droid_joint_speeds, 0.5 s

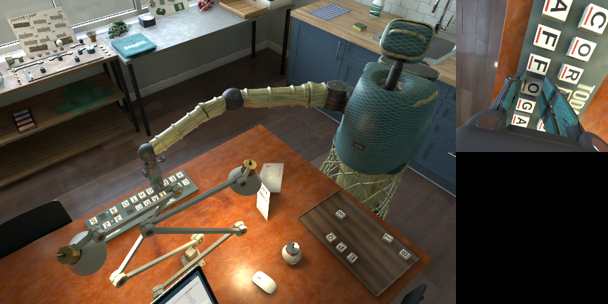R joints 97 45 55 39 -63 -76 0, 911 -690 46, -1 0 -100, 19 98 0, 35. Torso joints 571. Base. Camera 1390 314 1301, -50 -50 -71, -68 73 -3

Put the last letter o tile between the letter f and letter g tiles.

[0.01, 0.01, -0.01, 0.02, 0.00, 0.00, 0.00, 0.81, 0.000, 0.000, 0.000, 0.000]
